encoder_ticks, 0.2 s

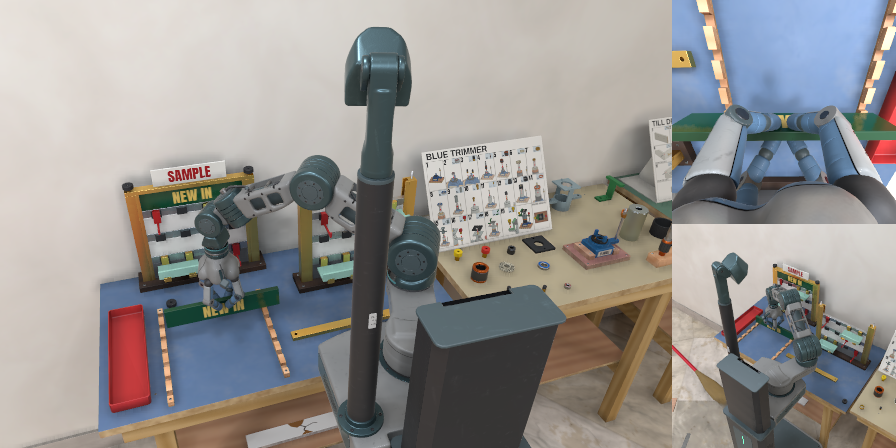R joints 17 -78 52 74 0 54 12, 458 372 105, 1 0 -100, 67 74 1, 18, tips 0 -19 155, 19 0 156, 0 19 156, -18 0 156. Torso joints 596. Base. Camera -700 415 1096, 80 -24 -55, -28 -96 2
2243,1164,2635,2886,2052,2666,2190,18,0,-19,155,19,0,156,0,19,156,-18,0,156,596,0,0,2048

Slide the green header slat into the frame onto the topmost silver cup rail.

2309,1126,2548,2954,2050,2688,2164,4,0,1,142,-15,0,132,0,-15,132,15,0,132,596,0,0,2048
